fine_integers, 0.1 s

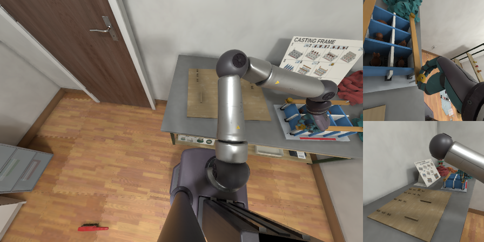R 334 -405 119, 1 1 -100, -43 -90 -1, 20, tips 15 31 124, 24 66 125, 6 65 125, -10 43 56, -22 42 51. Base. Camera 4 162 672, 44 6 -90, 14 -99 0
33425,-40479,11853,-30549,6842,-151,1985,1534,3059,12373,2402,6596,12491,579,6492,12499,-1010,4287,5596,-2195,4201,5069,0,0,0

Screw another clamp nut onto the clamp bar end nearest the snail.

33370,-40457,11857,-27862,14543,0,504,1585,3353,12325,2352,6292,12441,579,6237,12448,-1034,4226,5628,-2122,4118,5128,-2,6,2
